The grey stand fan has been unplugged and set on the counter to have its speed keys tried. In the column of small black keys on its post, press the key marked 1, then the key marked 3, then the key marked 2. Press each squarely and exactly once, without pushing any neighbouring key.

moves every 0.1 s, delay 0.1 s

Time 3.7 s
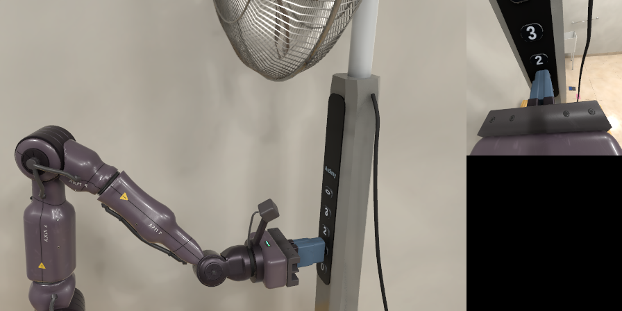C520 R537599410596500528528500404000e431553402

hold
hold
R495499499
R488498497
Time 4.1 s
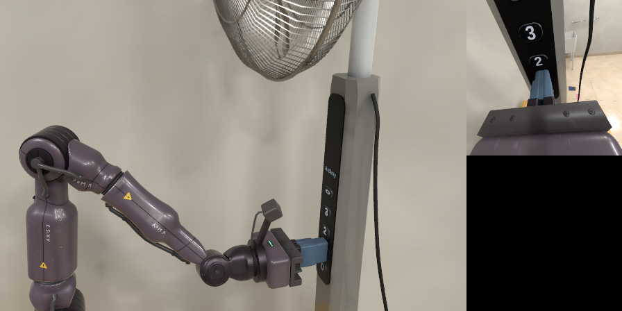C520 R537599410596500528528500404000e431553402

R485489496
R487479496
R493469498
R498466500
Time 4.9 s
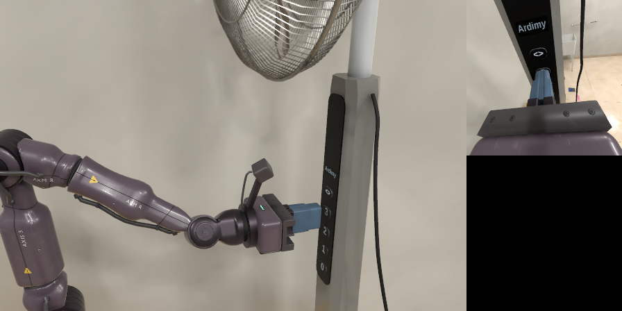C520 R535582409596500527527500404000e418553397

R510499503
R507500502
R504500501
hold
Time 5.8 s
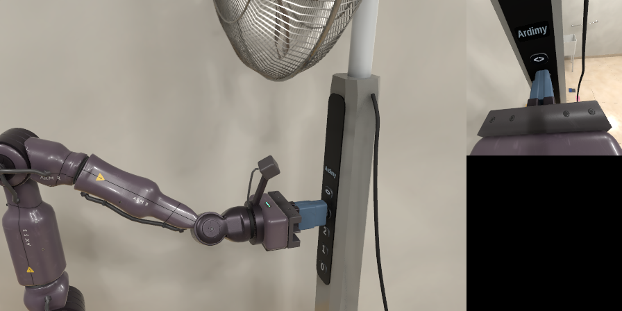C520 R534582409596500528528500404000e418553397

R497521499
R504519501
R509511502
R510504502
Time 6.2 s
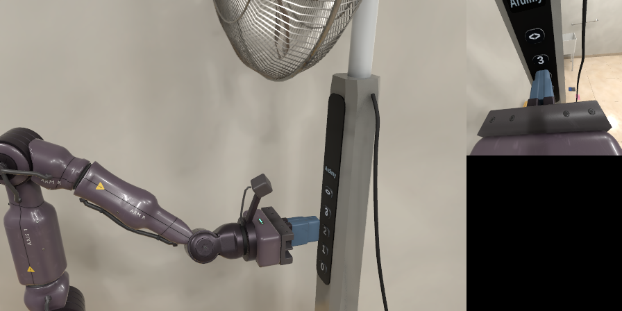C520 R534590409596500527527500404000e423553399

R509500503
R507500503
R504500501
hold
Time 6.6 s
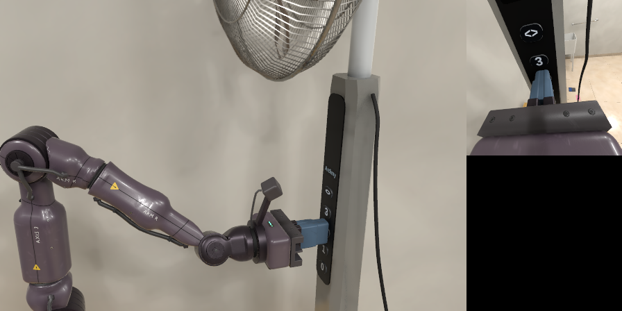C520 R537590410596500527527500404000e426552400

hold
R495500499
R486500496500500500540
R476500493500500500540
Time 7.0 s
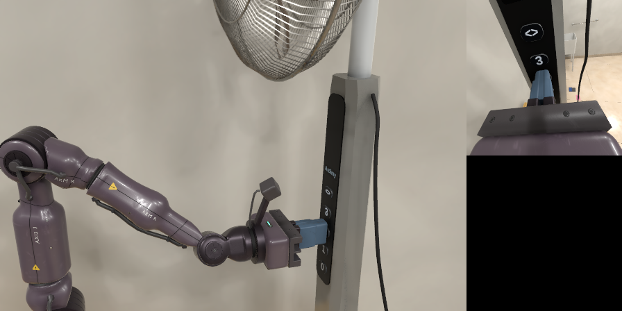C520 R535590409596500528528500404008e423553399

R469500491500500500540
R465500491500500500540
R465500491500500500540
R471500492500500500525
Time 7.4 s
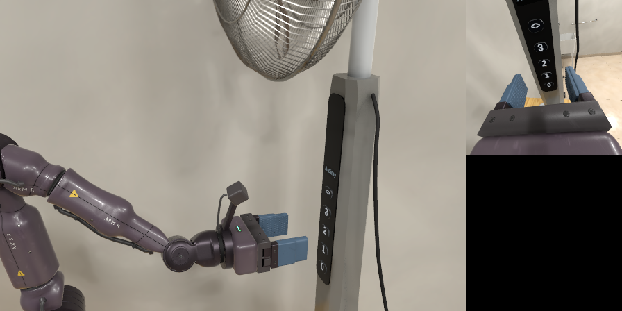C520 R521590405596500527527500404088e408555394

R478500494
R488500496
hold
hold
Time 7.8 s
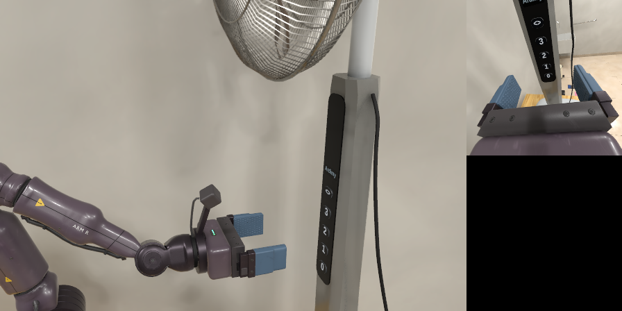C520 R515590403596500528528500404094e400557392

hold
hold
hold
hold
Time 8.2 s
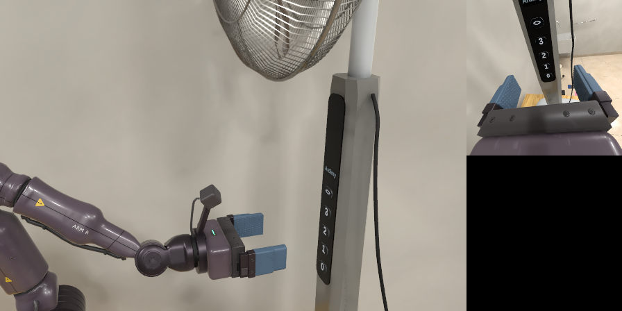C520 R515590403596500528528500404094e401557392

hold
hold
hold
hold
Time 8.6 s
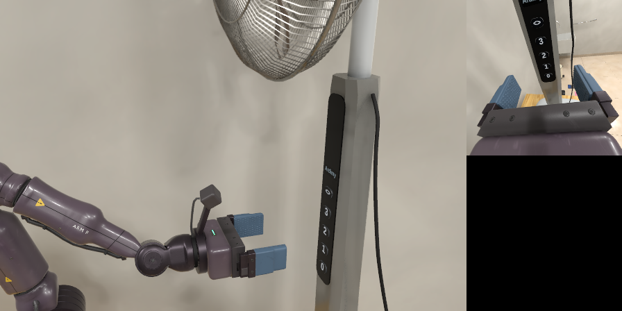C520 R515590403596500528528500404094e401557392

done
